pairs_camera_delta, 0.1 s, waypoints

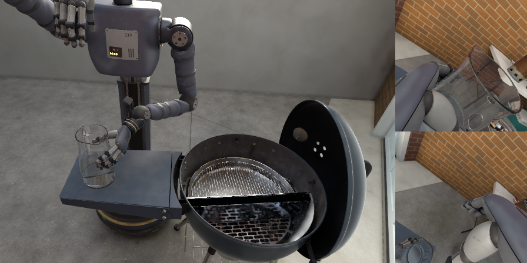R -287 -250 682, -9 80 60, 4 60 -80, 96, tips 15 -12 123, 21 106 124, 4 106 125, -13 107 122, -28 104 102. L -357 66 932, -90 39 -20, -42 -64 65, 96, tips 4 12 121, 21 -106 123, 3 -108 125, -13 -111 120, -27 -105 102. Camera 1554, 9 -80 -60

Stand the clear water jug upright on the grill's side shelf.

R: position x=+0 y=-1 z=+1 | L: position x=+9 y=-5 z=+1 rotation rx=+0.2 ry=-0.6 rz=-0.3 thumb thumb_x=+0 thumb_y=+2 thumb_z=+0 index index_x=+0 index_y=-4 index_z=-2 middle middle_x=+0 middle_y=-5 middle_z=-3 ring ring_x=+0 ring_y=-5 ring_z=-3 little little_x=-1 little_y=-4 little_z=-3
